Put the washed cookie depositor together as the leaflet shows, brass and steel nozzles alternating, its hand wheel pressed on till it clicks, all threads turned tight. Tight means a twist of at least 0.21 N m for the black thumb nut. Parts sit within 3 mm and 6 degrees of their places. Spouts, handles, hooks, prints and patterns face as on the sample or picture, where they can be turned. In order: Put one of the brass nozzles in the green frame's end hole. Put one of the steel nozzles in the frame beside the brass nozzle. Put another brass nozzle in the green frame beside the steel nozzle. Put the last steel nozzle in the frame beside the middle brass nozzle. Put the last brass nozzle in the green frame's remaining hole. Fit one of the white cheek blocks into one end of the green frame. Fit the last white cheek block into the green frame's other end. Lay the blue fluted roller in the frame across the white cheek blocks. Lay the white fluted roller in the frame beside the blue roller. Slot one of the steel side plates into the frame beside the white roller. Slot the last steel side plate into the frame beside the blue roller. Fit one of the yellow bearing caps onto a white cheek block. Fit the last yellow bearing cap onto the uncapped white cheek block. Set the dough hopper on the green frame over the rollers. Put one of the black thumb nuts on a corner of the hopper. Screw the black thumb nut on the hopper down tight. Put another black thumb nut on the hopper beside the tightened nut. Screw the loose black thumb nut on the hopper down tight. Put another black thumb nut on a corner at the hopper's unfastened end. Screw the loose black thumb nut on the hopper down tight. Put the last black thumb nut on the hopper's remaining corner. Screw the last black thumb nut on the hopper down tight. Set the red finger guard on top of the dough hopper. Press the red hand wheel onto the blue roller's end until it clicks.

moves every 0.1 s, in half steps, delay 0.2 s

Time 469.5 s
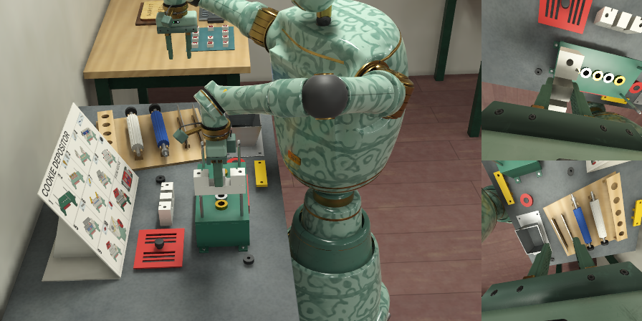C534 R450702685500600500400500497041e461676751 L480732576500600500497500600031e537656537

L501510502
L501508502
hold
L501500502
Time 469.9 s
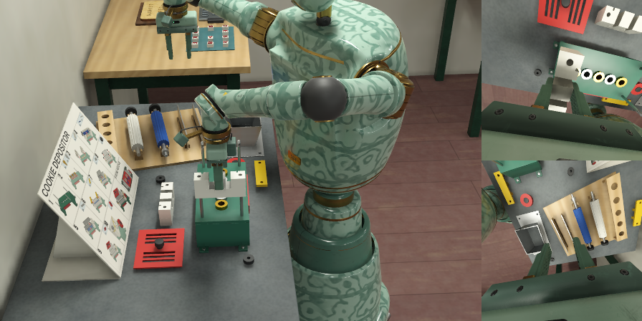C534 R450702685500600500400500497041e461676751 L480735576500600500497500600031e536657537

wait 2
L498500501
L500500500
hold
L502500499
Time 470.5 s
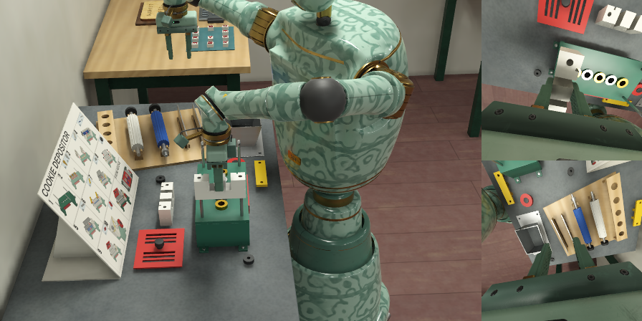C534 R450702685500600500400500497041e461676751 L480736576500600500497500600031e536657537

L503500501
hold
L502500503
L501502502
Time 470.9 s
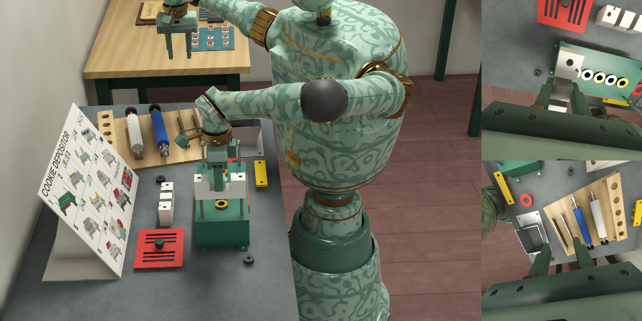C534 R450702685500600500400500497041e461676751 L480736576500600500497500600031e536658536

L500504500
hold
hold
hold
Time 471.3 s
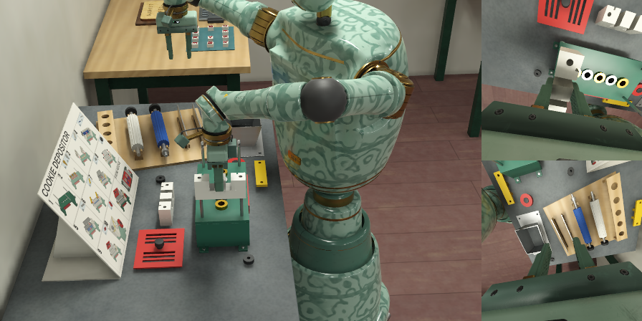C534 R450702685500600500400500497041e461676751 L480736576499600500497500600031e536658536

L500498500
L500492500
L498490504
L496494505
L496496505
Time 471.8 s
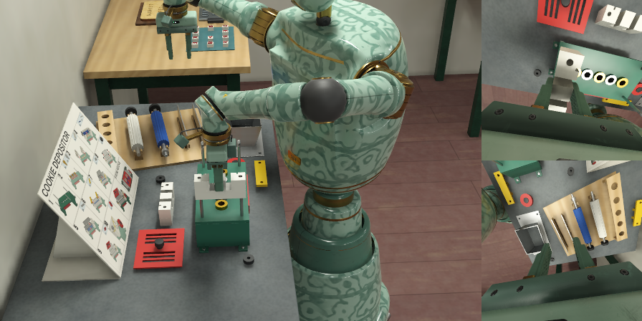C534 R450702685500600500400500497041e461676751 L480735576500600500497500600031e536657537

hold
hold
L502496499
L505496494e509494496
hold
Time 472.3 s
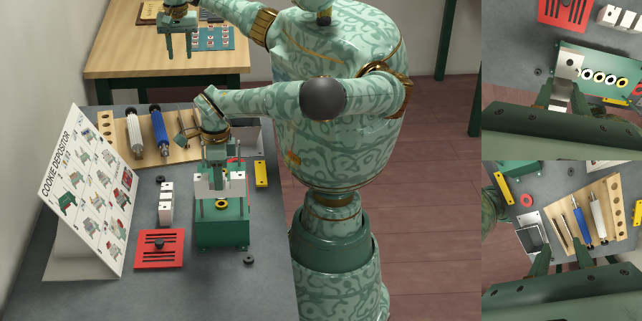C534 R450702685500600500400500497041e461676751 L480735576501600499497501600032e536657537

L505498497
hold
hold
L500498500
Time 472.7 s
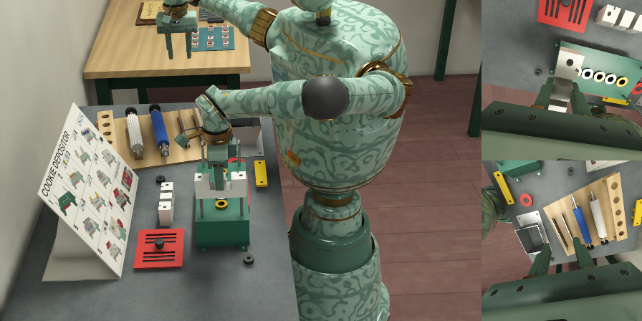C534 R450702685500600500400500497041e461676751 L480735576500600501497499600031e537656536

L498498501
L497498502
L498498501
hold
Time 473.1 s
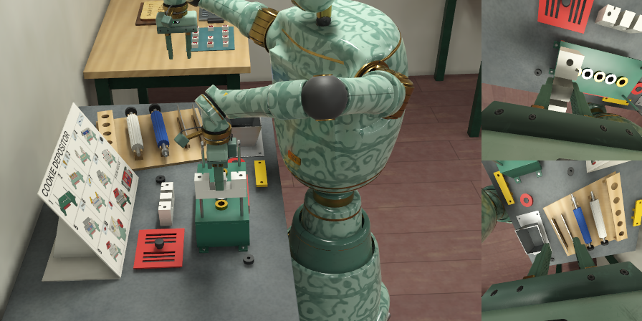C534 R450702685500600500400500497041e461676751 L480735576500600500497500600032e537656537

hold
hold
hold
L503498501
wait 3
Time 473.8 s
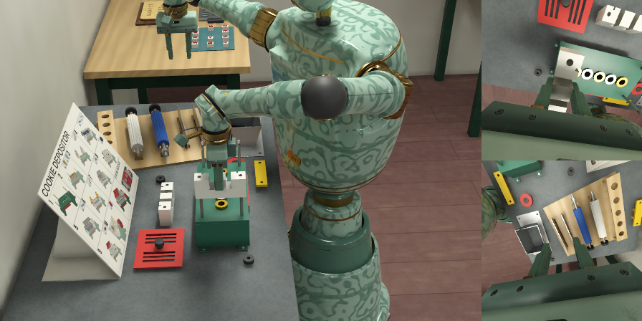C534 R450702685500600500400500497041e461676751 L480735576500600500497500600032e537656537

hold
L501500502
L501502502
L501504502
hold
L498500501
hold
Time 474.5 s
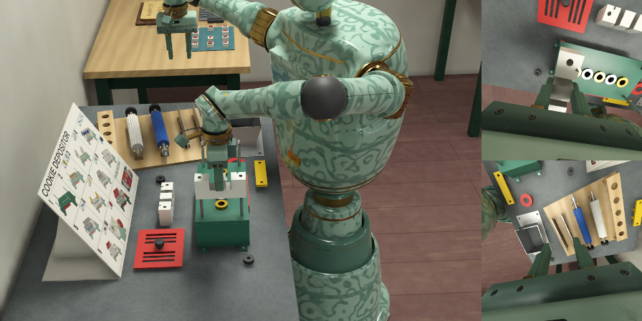C534 R450702685500600500400500497041e461676751 L480735576500600500497500600032e536657537

L501498497
hold
L504498499
hold
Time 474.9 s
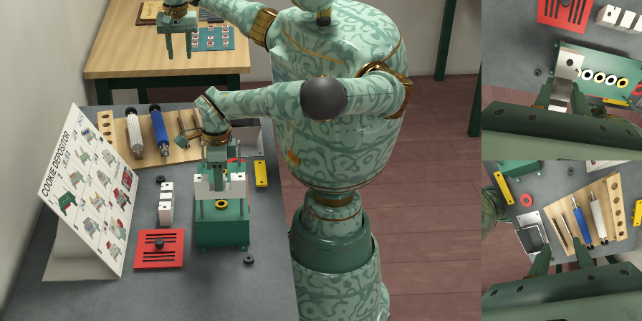C534 R450702685500600500400500497041e461676751 L480736576500600500497500600032e536657537

L502498503
hold
L499500503
L498502501
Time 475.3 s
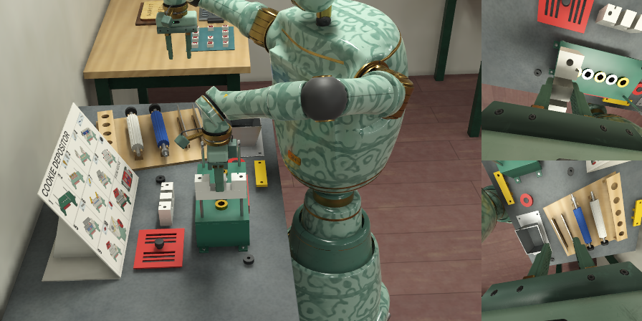C534 R450702685500600500400500497041e461676751 L480736576500600500497500600032e536657537

L500504500
hold
hold
hold
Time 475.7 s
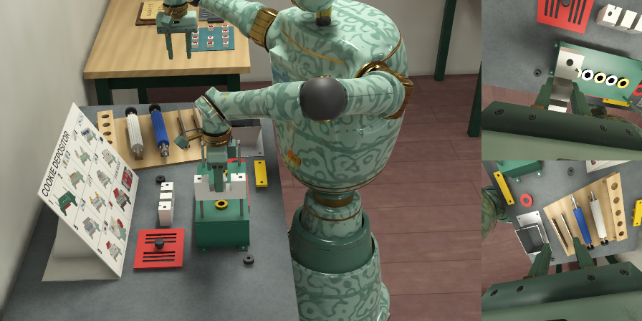C534 R450702685500600500400500497041e461676751 L480736576500600500497500600032e536657537

L502522499
L502548499
L501554502
L501548502
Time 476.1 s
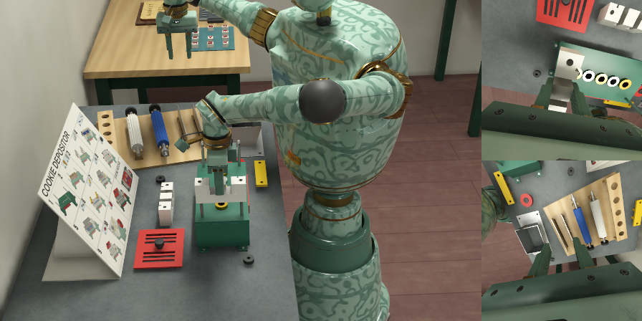C534 R450702685500600500400500497041e461676751 L480740576500600500497500600032e536658537

L501534502
L503522501
L503514501
L500512500
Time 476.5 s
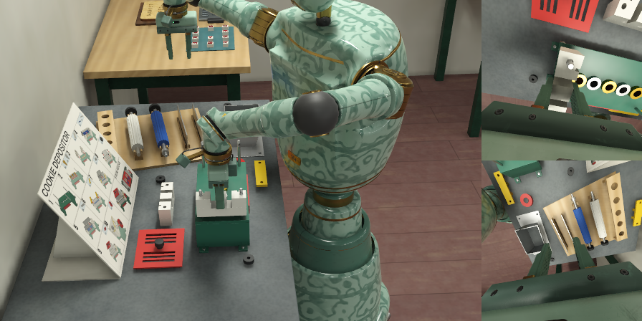C534 R450702685500600500400500497041e461676751 L480749576500600500497500600032e533665536

L500506500
hold
hold
R501498502500500500513 L503498501500500500511
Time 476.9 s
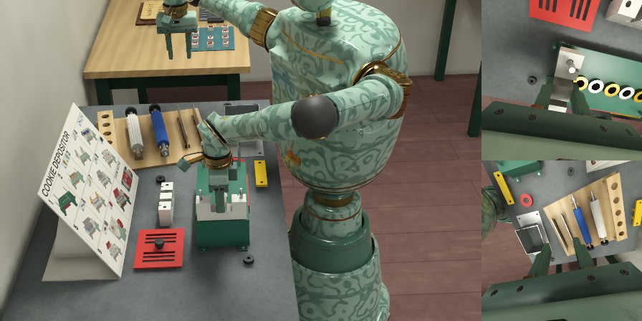C534 R450702685500600500400500497041e461676751 L480752576500600500497500600032e532667536

hold
hold
R502500499 L500500500
R501502494 L500496500
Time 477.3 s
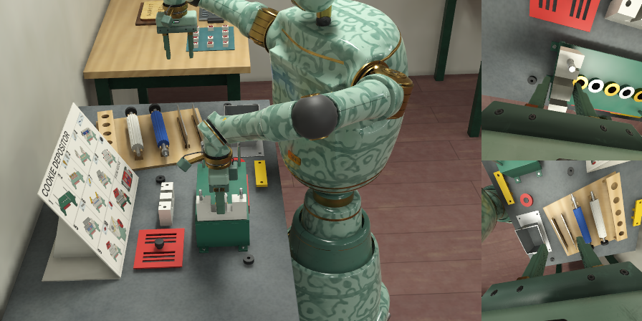C534 R450701685500600500400500497054e461676751 L480752576500600500497500600043e532666536

R498518472 L500470500
R494536446 L502440499
R492552421 L514416493
R489562403 L531404481
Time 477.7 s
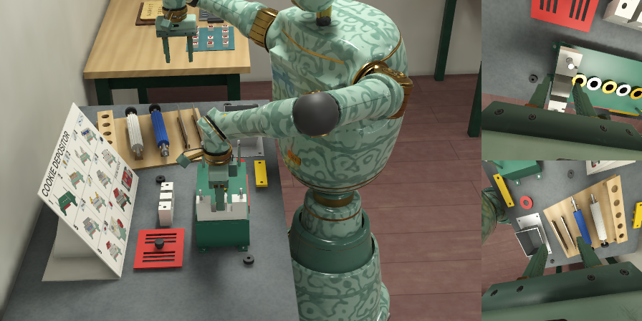C534 R450704681500600500400500497054e459676749 L480748576500600500497500600043e533665536

R488568394 L560414464
R490570393 L587430450
R492570392 L603440442
R489570391 L606446439
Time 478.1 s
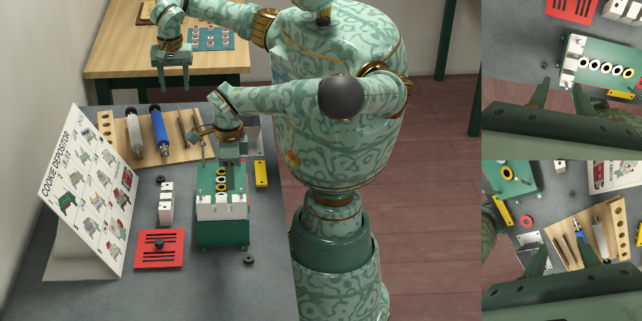C534 R447718660501600501400501497054e448676734 L490729570500600500497500600043e544654533

R487570393 L606448439
R487570393 L605450441
R488570394 L606450442
R488572394 L606450442e625554488
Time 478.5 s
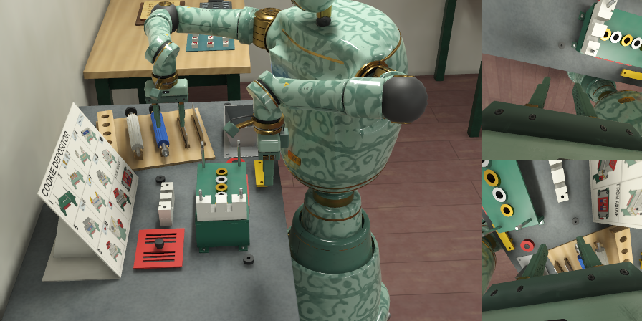C534 R445734637501600501400501497054e439682712 L512717557499600500497500600043e572651524

R488574397 L605450441e615568494
R489574406 L600452441e601562506
R493566440 L578464454e574540512
R496554473 L549476472e543512514
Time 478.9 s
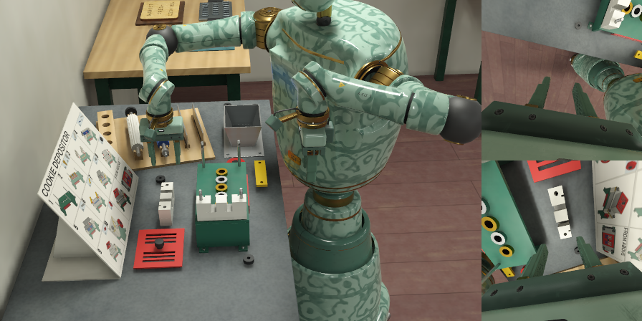C534 R443749614501600501400501497054e438690689 L534706544499600500497500600043e600662522

R496542491 L524488489e521498510
R498524497 L509496496e508496504
hold
hold
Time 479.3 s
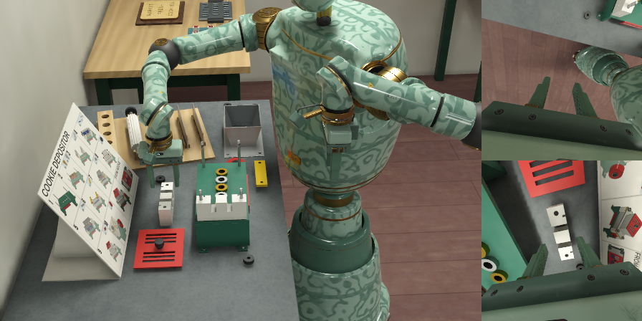C534 R442760608500600500400500497054e440697680 L544702539499600500497500600043e612667525

hold
R498520501
R498542501
R501550502
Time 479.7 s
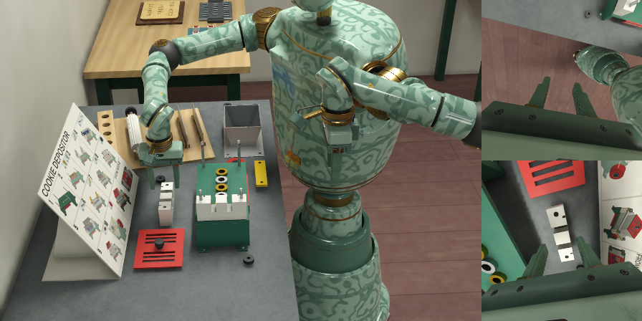C534 R442761608500600500400500497054e440698680 L544702539500600500497500600043e612667525

R501548502
R501538502
R500526500
R500512500
